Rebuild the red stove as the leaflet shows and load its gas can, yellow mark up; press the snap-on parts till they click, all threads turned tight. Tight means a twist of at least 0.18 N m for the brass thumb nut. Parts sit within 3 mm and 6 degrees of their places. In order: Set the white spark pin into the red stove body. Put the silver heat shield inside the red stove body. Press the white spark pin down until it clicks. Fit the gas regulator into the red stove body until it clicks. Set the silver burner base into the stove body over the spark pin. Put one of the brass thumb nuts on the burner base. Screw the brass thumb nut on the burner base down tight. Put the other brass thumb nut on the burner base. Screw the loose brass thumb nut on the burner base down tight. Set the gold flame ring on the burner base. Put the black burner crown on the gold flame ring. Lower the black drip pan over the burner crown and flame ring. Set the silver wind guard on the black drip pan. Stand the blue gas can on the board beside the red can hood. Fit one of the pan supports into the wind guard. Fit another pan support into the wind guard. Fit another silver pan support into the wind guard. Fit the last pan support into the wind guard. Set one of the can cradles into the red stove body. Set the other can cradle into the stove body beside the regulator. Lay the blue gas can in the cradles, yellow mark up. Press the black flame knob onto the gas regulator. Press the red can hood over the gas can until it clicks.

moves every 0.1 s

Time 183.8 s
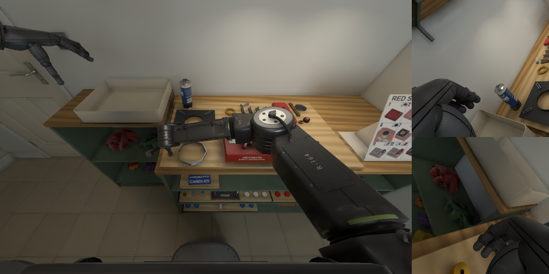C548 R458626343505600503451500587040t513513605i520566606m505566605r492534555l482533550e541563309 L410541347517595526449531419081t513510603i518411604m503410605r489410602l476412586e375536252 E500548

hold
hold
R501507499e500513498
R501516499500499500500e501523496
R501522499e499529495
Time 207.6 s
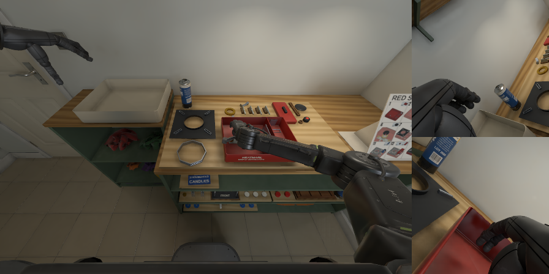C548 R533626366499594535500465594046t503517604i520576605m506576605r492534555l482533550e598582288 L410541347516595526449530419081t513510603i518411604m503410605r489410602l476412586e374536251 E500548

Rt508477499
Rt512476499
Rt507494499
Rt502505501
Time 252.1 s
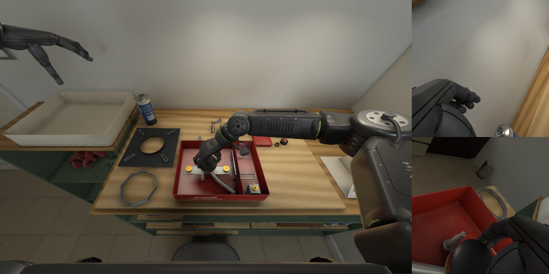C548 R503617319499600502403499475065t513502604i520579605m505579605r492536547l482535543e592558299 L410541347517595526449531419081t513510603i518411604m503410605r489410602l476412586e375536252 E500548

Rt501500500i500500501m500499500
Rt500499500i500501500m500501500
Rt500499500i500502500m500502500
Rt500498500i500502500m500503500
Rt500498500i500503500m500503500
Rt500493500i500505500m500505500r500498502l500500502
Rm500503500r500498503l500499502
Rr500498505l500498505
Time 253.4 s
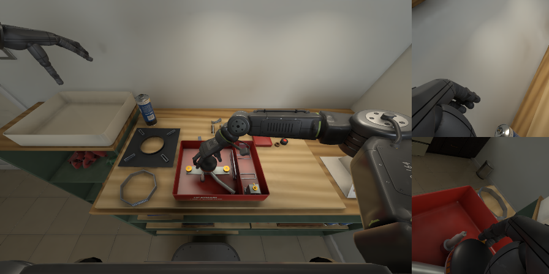C548 R503617319498600502403499475080t513492604i520586605m505585606r492534553l482533548e592558299 L410541347517595526449531419081t513510603i518411604m503410605r489410602l476412586e375536252 E500548

Rr500500502l500500501
Rl500500501
R501498499e499495501
R501490499
R501481499
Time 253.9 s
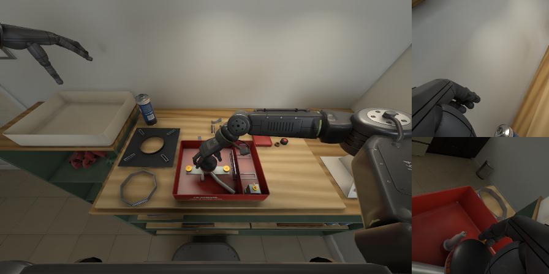C548 R503616319498600502403499475080t512493604i520586605m505585606r492534555l482533550e592556299 L410540347517595526449531419081t513510603i518411604m503410605r489410602l476412586e375536252 E500548

R501473499
R501469499
R501469499
R501472499
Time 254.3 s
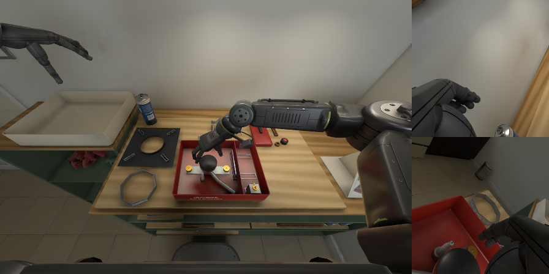C548 R503606319498600502403499475080t512493604i520586605m505585606r492534555l482533550e593552299 L410540347517595526449531419081t513510603i518411604m503410605r489410602l476412586e375536252 E500548

R501481499
hold
hold
hold
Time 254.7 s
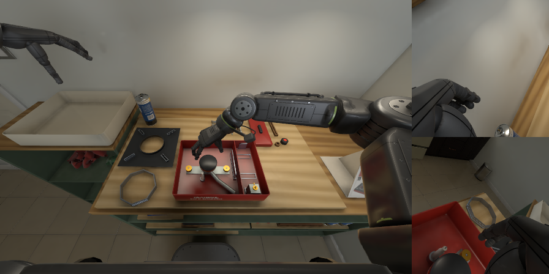C548 R503601319498600502403499475080t512493604i520586605m505585606r492534555l482533550e593550299 L410540347517595526449531419081t513510603i518411604m503410605r489410602l476412586e375536252 E500548

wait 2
Ri499501500m500501500r500499504l500500501
Rt500498500i498502500m499502500r499501521l501498512
Rt500497499i498503499m499504500r498523542l499508532
Rm498504500r497546543l495535540
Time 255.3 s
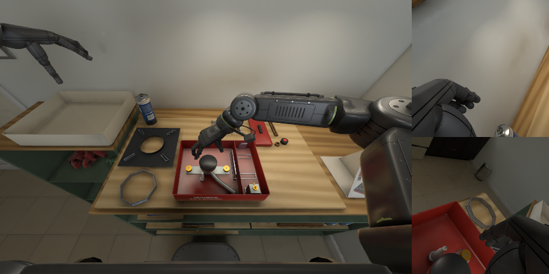C548 R503601319498600502403499475081t512491604i518587605m505587606r491534576l483530562e593550299 L410540347517595526449531419081t513510603i518411604m503410605r489410602l476412586e375536252 E500548

Rr498555526l493553526
Rr500535507
Rr500518498l498527494
Rr500507499l500511495
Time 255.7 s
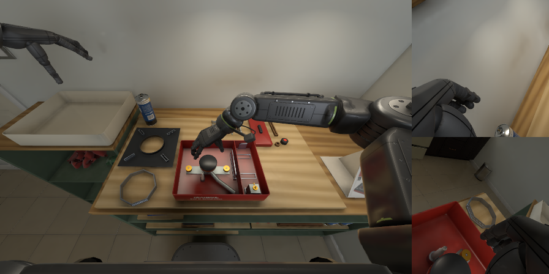C548 R503602319498600502403499475081t512490603i518589604m503590606r490586603l476583589e593550299 L410540347517595526449531419081t513510603i518411604m503410605r489410602l476412586e375536252 E500548

R496495502500501500500t500501501i500499501m500498500r500503499l500504498e495495503 Le499496499
R488488508500502500500e486492508
R476479517501504500500e475486513
R464472525501505500500e464486517
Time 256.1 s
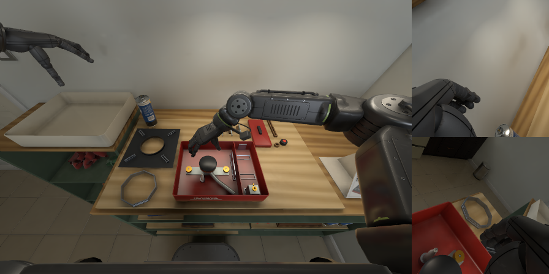C548 R499600322499600502403499477081t512490603i518587605m503588606r490588602l476587586e589549301 L410542347516595526449531419081t513510603i518411604m503410605r489410602l476412586e374537252 E500548

R456471531502506501500e456484518
R450475534502507501500e449488518
R448485536502508501500e443493517
R447497537502508500500
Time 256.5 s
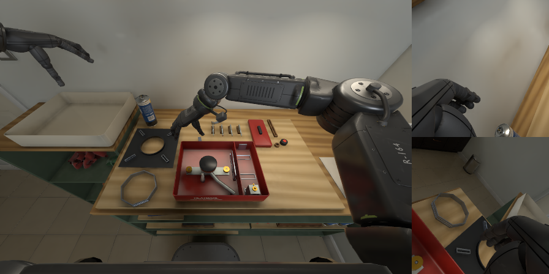C548 R483592334499600504401499484081t512491603i518588605m503588606r490588602l476587587e573544307 L410542347516595526449531419081t513510603i518411604m503410605r489410602l476412586e375537251 E500548

R450512536503508500500
R454528532503508500500
R461542527503507501500
R467552523503507501500
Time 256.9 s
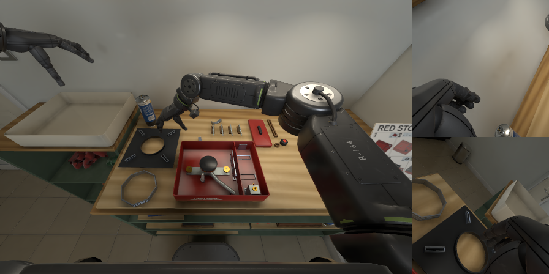C548 R467599346500600505400500493081t512491603i518588605m503588606r490588602l476587587e554550310 L410542347516595526449531419081t513510603i518411604m503410605r489410602l476412586e375537251 E500548

R472555520503507501500
R475555517503507500500e459544494
R481550513503506500500e466542492
R488542507
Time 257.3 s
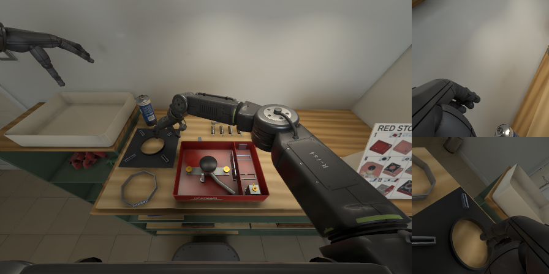C548 R457617353500600507400500501081t512491603i518588605m503588606r490588602l476587587e541563309 L410542347516595526449531419081t513510603i518411604m503410605r489410602l476412586e375537251 E500548

R495530503
hold
R501506499
hold
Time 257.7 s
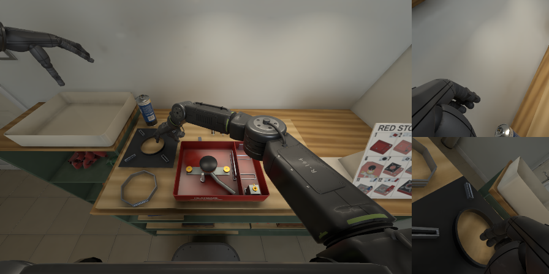C548 R456625354500600509400500502081t512491603i518588605m503588606r490588602l476587587e537568307 L410542347517595526449531419081t513510603i518411604m503410605r489410602l476412586e375537251 E500548

R502500498500500500500
hold
R502500499
R501505499
R501512499
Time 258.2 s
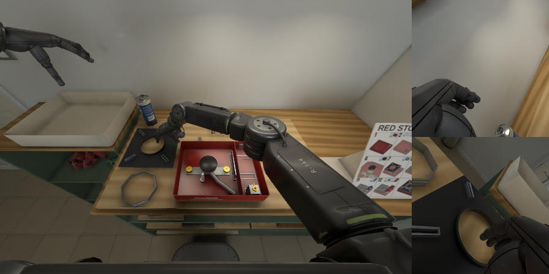C548 R456626354500600509400500502081t512491603i518588605m503588606r490588602l476587587e537569307 L410542347517595526449531419081t513510603i518411604m503410605r489410602l476412586e375537251 E500548

R501516499
R501517499
R501517498
R501516498
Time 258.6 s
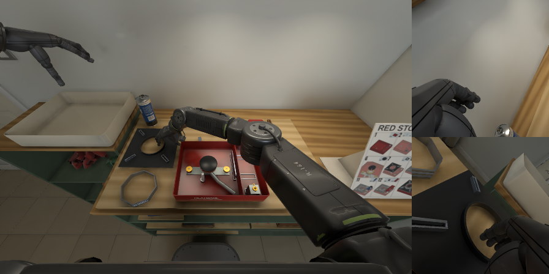C548 R456632354500600509400500502081t512491603i518588605m503588606r490588602l476587587e536573306 L410542347517595526449531419081t513510603i518411604m503410605r489410602l476412586e375537251 E500548

R502511498
hold
hold
R501499499
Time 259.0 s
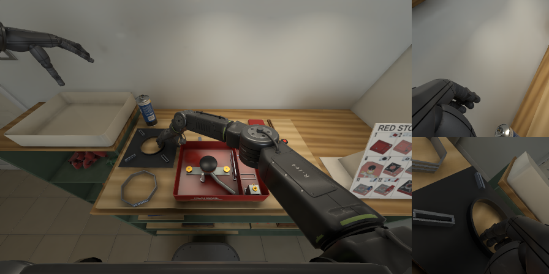C548 R456635354500600509400500502081t512491603i518588605m503588606r490588602l476587587e535574305 L410542347517595526449531419081t513510603i518411604m503410605r489410602l476412586e375537251 E500548

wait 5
R501498498
hold
hold
hold
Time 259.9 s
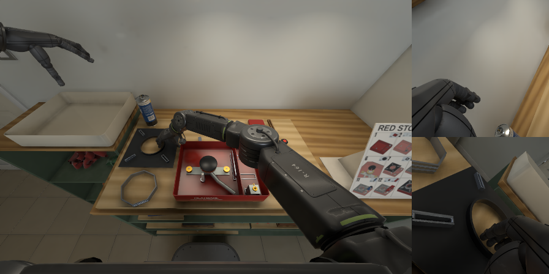C548 R456635354500600509400500502081t512491603i518588605m503588606r490588602l476587587e535574305 L410542347517595526449531419081t513510603i518411604m503410605r489410602l476412586e375537251 E500548

Rt500503501i500495501m500498500r500497500l501498501
Rt500505501i500493501m500496500r500494500l501496502
Rm500496500
Ri500495500m500496500r500494500
Ri500496500m500496500r500494500l500498501
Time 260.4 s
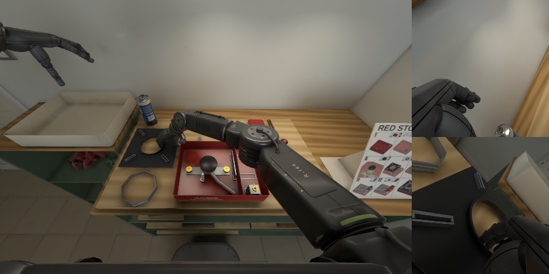C548 R456635354500600509400500502074t512495604i518580606m503584606r490582602l477583588e535574305 L410542347517595526449531419081t513510603i518411604m503410605r489410602l476412586e375537251 E500548

Ri500496500m500496500r500494500
Rt500495499i500496500m500496500r500494500
Ri500496500m500496500r500494500l500498501
Ri500496500m500495500r500494500l500498501
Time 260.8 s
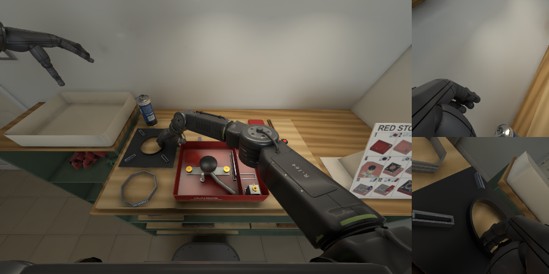C548 R456635354500600509400500502072t512493604i518575606m503579606r490575602l477581589e535574305 L410542347517595526449531419081t513510603i518411604m503410605r489410602l476412586e375537251 E500548

Ri500496500m500495500r500499500l500497501
Ri500496500m500495500l500496502
Ri500501500m500495500
Rm500495500l500494501
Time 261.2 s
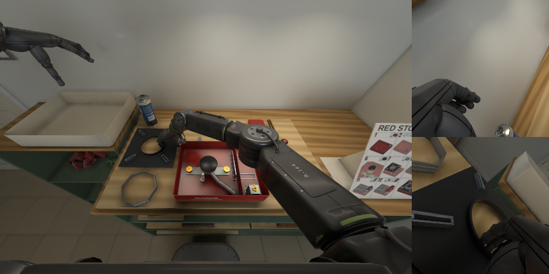C548 R456635354500600509400500502069t512491604i518573606m503574606r490575602l477578591e535574305 L410542347517595526449531419081t513510603i518411604m503410605r489410602l476412586e375537251 E500548

Rm500495500l500493501
Rt500506502i500498500m500499500l500494500
Rt501520503i500491500m500496499r500497500l500497500
Rt501536502i499483499m500492499r500495500
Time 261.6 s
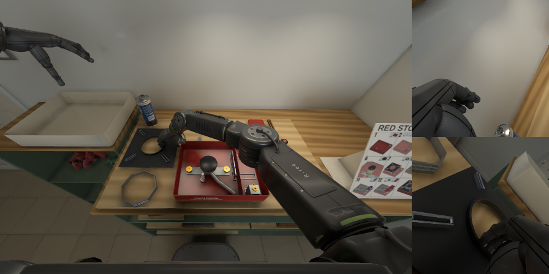C548 R456635354500600509400500502063t512496605i518572606m503571606r490574602l477570592e535574305 L410542347517595526449531419081t513510603i518411604m503410605r489410602l476412586e375537251 E500548

Rt502545497i499479497m500489498r500494500
Rm500488497r500494500
Rt503542495i500478496m500487497r500493500l500499500
Rt504538492l500498500
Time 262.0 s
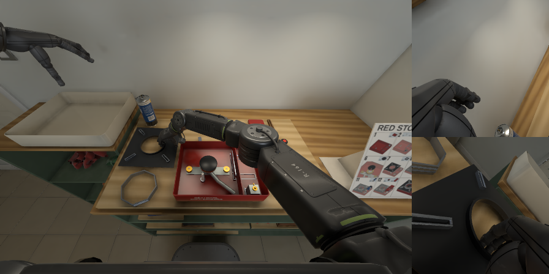C548 R456634354501600509400501502051t511505607i517569606m503569605r490572602l477569592e534574306 L410542347517595526449531419081t513510603i518411604m503410605r489410602l476412586e375537252 E500548

R502502499
Rt504539492
Rt504539492i500479496l500499500
hold
R502497499
